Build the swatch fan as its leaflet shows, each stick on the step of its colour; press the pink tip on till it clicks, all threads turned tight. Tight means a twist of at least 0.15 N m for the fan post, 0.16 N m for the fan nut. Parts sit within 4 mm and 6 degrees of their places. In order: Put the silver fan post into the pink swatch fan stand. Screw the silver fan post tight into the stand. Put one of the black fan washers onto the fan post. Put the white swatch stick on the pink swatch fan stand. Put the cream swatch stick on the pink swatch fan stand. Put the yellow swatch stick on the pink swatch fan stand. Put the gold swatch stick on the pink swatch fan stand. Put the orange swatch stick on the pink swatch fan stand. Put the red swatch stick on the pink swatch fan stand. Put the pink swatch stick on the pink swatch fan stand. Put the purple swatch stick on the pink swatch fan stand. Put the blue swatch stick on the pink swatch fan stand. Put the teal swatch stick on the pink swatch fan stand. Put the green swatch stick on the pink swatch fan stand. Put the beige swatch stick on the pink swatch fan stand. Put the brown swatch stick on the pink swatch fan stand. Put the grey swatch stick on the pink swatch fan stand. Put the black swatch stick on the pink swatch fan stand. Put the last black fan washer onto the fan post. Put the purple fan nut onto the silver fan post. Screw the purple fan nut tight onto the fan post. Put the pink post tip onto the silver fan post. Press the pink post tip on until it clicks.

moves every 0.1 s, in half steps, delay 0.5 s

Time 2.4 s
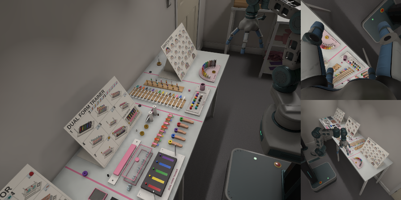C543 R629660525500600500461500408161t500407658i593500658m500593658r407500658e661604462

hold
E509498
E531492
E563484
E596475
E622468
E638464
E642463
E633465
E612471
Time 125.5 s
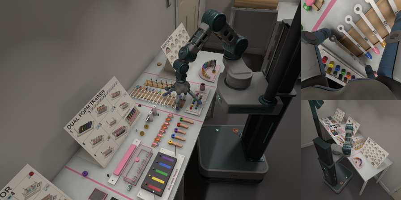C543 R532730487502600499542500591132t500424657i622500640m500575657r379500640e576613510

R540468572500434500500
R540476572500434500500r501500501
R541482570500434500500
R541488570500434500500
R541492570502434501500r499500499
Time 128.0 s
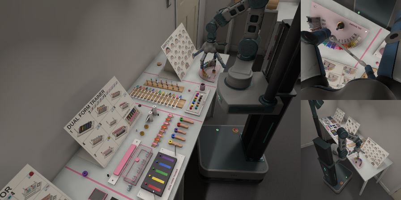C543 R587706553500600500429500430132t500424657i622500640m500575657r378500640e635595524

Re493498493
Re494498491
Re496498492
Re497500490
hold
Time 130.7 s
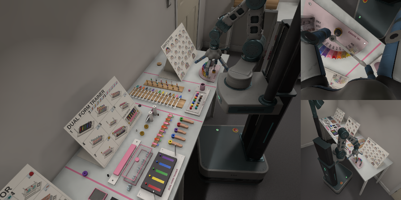C543 R592718550500600500442500419132t500424657i622500640m500575657r378500640e632596526

R500514500t500502500
R500508500m500498501
hold
hold
hold
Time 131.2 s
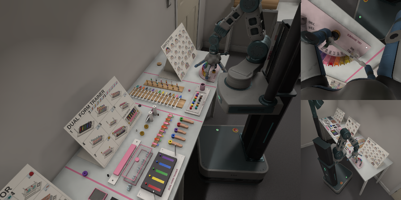C543 R592727550500600500442500419129t500426657i622500640m500574657r378500640e625601529

Rt500501500m500499500
Rt500501500
Rt500499500m500501500
Rt500496500m500503500
Rt500494500m500506500
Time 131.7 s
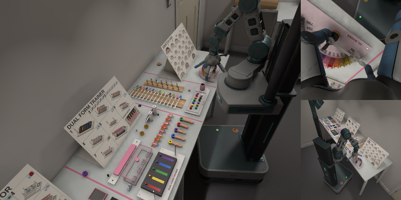C543 R592728550500600500442500419129t500426657i622500640m500574658r378500640e624601529

Rt500494500i501500499r499500499
Rt500497500r498500498
Ri502500498
hold
hold
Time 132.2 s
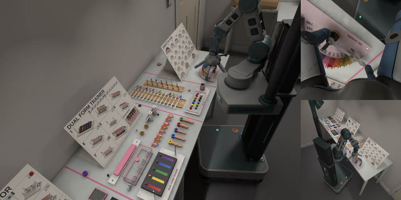C543 R592728550500600500442500419133t500424657i622500640m500576658r378500640e624601529

R500488500
R500474500
R500452500
R500434500
R497432500
R493440503498504499500
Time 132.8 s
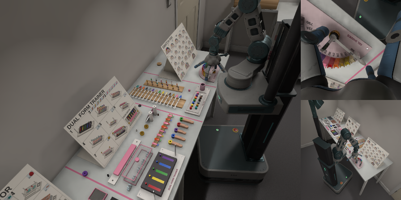C543 R592728550500600500442500419141t500420657i624500638m500580658r376500638e624601529

R475456512498514499500
R456472518500524500500
R435484520500538500500
R420490513500552500500
R413494498500560500500
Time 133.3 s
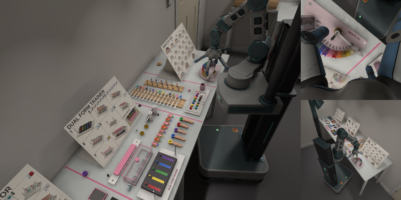C543 R592715550499600500442500419142t500420657i624500638m500580658r376500638e634597523

R415494482500566500500
R420494468500568500500
R425496460500568500500
R427498454499566502500
R431498449499566502500
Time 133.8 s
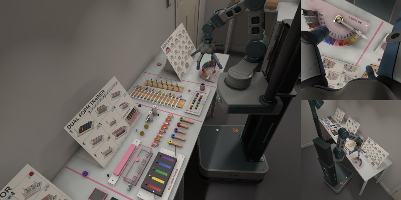C543 R579707553500600500421500439142t500420657i624500638m500580658r376500638e629598526

R431498445499568502500
R433498443500568500500
R433500443500566500500
R433502443499566502500e450522487
R434502441500568503500
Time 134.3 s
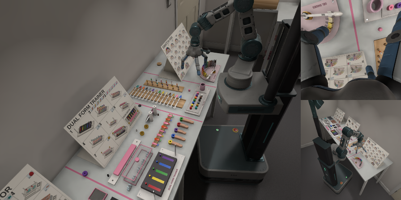C543 R557706545500600500400500496142t500420657i624500638m500580658r376500638e615600529

R435504442500568503500
R433508443499568502500
R435510447499568502500
R436512448499566502500
R438516449499566502500
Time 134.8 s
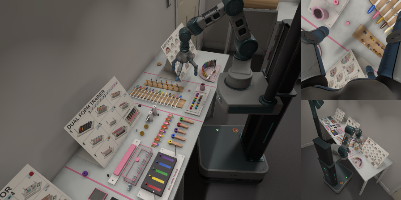C543 R539706530501600500417500555142t500420657i624500638m500580658r376500638e601603527

R437524454500568500500
R439530458500566500500e445540481
R446536465499562502500
R455540471500556503500
R462546478500548503500
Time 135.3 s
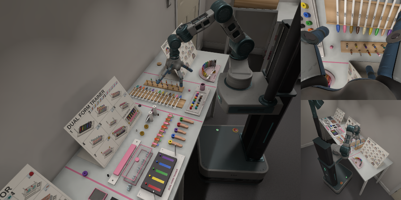C543 R522708514500600500466500594142t500420657i624500638m500580658r376500638e585609523

R470550484499538502500
R482546490499524502500
R489542495499514502500
R495532497
R497520500500502500500
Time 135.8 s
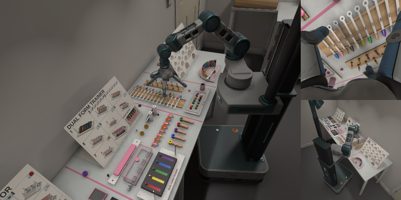C543 R506717503501600501528499596142t500420657i624500638m500580658r376500638e567621517

hold
R500502500
hold
hold
hold
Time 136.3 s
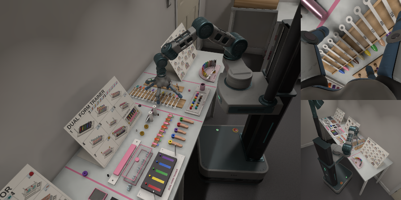C543 R502728501500600500544500590142t500420657i624500638m500580658r376500638e562626516

R502508501
R502516501
R500522500
R500524500
R500520500
R500512500
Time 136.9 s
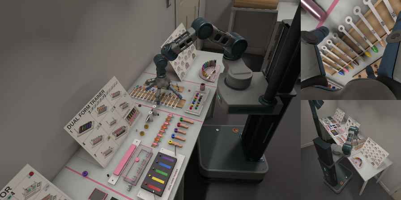C543 R502729501500600500544500590142t500420657i624500638m500580658r376500638e561626516

hold
R500502500
hold
hold
Rt500506500m500495500
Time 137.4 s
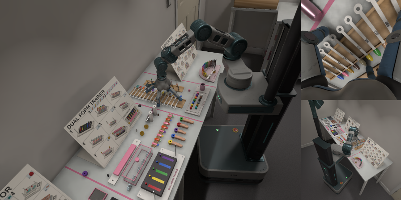C543 R502734501501600500544500590142t500420657i624500638m500580658r376500638e560629515

hold
Rt500506500
Rm500498500
R500498500i499500501m500498500r501500501
R500488500r502500502
R502474501t500502501i498500501r503500502e515490503
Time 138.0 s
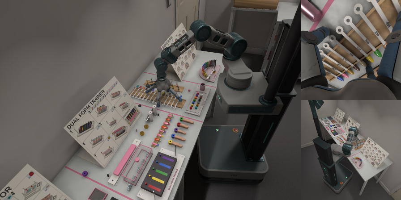C543 R502735501500600500544500590137t500422657i624500638m500578658r376500638e560629515

R504450501500494503500i499500501r503500502e525476503
R512432501500484500500i498500501e535468505
R528422505500466500500i498500502e541456507
R543424515500450500500e552448512
R554436523500438500500e563452515
R563450532501434498500
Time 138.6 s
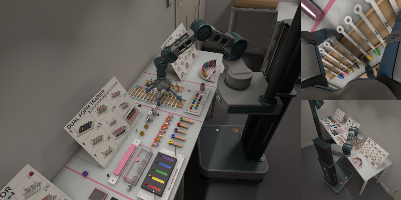C543 R502732501500600500544500590132t500426657i623500639m500576657r378500640e561628516

R568462543501432498500
R570470549501432498500t500501500i501500499
R575478557501432498500
R576484563501432498500
R575488567500432497500i499500501
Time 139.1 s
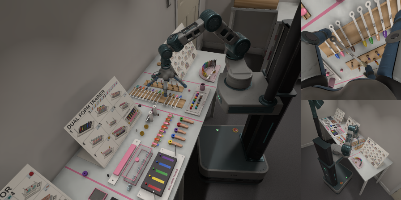C543 R511714504499600500510500600132t500426658i621500641m500577657r380500641e574616518

R574490569500434497500
R573494573501434498500
R573496573501432498500i501500499
R572496575501432498500
R572498575501432498500
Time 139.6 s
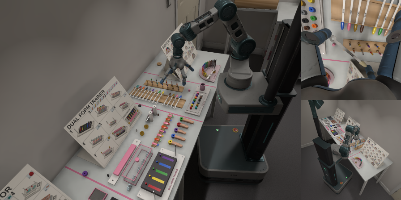C543 R532706520499600500443499582132t500426658i621500641m500577657r380500641e597604525

R572500572501432498500e551496504
R572502568501432498500i499500501
R575502557501432498500
R577504547501434498500
R577506530503438500500i501500499
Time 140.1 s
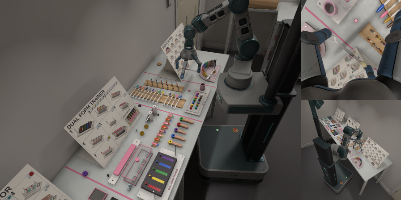C543 R549704537499600500408500539132t500426658i621500641m500577657r380500641e610600529

R575506511503444500500
R567504495501454498500
R558504487500462500500
R546504483500470500500i499500501
R536504484500478497500
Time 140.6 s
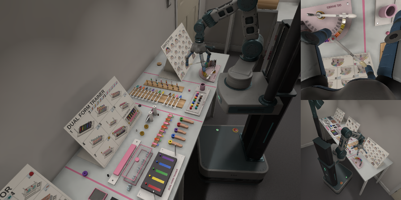C543 R571705555500600500404500472132t500426658i620500641m500577657r380500641e626598528

R524504487500486497500
R515502493500492500500i501500499
R507500497500496500500
hold
hold
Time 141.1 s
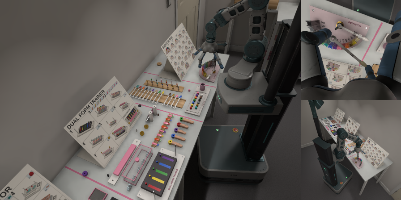C543 R587706553499600500421499438132t500426658i621500640m500576657r380500641e636596523

hold
hold
R500506500
R500514500500498500500
R500520500500496500500
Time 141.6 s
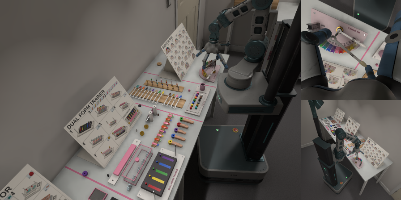C543 R590707552500600500425500434132t500426658i622500640m500576657r380500641e638596522

R500524500500496500500
R500524500
R500522500
R500518500
R500512500
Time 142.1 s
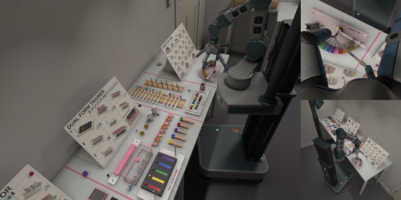C543 R590709552500600500426500433132t500426658i622500640m500576657r380500641e637596523

R500508500
R500506500
hold
hold
hold
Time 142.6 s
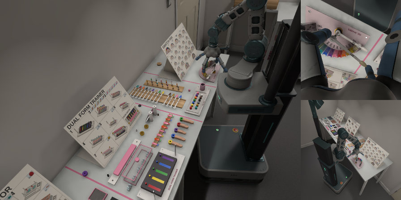C543 R590715552500600500427500432132t500426658i622500640m500576657r380500641e632597526

R500506500
R500514500e491508499
R500526500e484514501
R501536498
R500538500
R499534502m500497501
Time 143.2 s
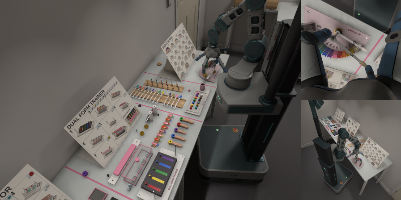C543 R590715552500600500427500432132t500426658i622500640m500577657r380500641e632597526

R501526498
R500520500
R500514500
R500508500
hold
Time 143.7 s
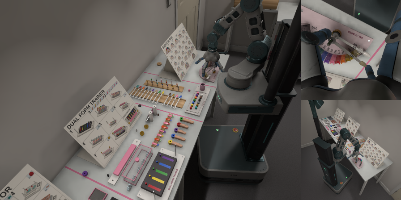C543 R590724552500600500427500432131t500426658i622500640m500576657r380500641e627600528

hold
Rm500499500
hold
Rt500499500m500501500
Rt500496500m500503500
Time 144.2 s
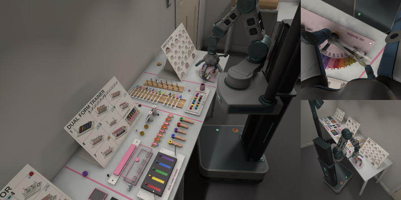C543 R590728552500600500427500432131t500426658i622500640m500576658r380500641e623602531

Rm500504500
Rt500495500
Ri501500499r498500499
Rr497500498
Ri502500498r497500498
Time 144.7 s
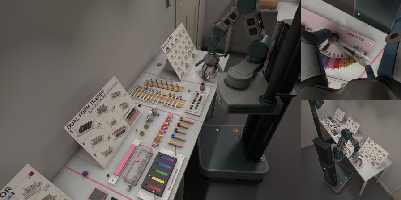C543 R590728552500600500427500432132t500426658i622500640m500576658r380500641e623602531

Rr498500498
hold
hold
R500488500
R500472500
R501450498
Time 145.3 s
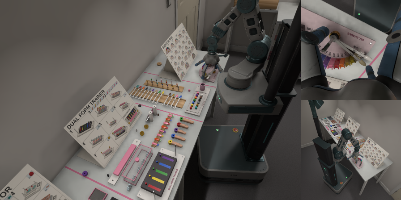C543 R590728552500600500427500432141t500420658i624500638m500580658r376500638e623602531

R500432500
R496430502500502500500
R491440506500504500500
R472458512500514500500
R452474516498526499500
R430484512498540499500
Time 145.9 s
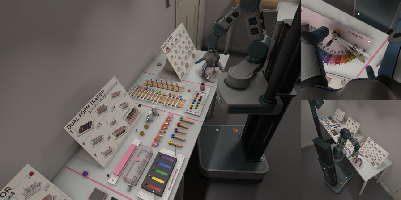C543 R590722552500600500427500432141t500420658i624500638m500580658r376500638e627600528

R414488501500552500500e449514520
R409490480500562500500
R413492461500566500500
R415494450500568500500
R418496443500568500500
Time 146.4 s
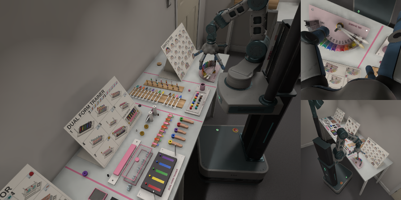C543 R585708554500600500420500440141t500420658i624500638m500580658r376500638e632597525

R419496438500568503500
R423496436499568502500
R423498436499568502500e446520489
R422500438499568502500
R422504440499570502500
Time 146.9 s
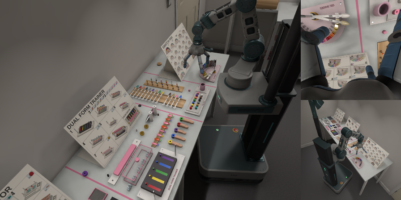C543 R562705548501600500400501493141t500420658i624500638m500580658r376500638e618600528

R423506443499568502500
R422508448499568502500
R424510449499568502500
R424514452500568503500e434536483
R426520453502568501500e433540480
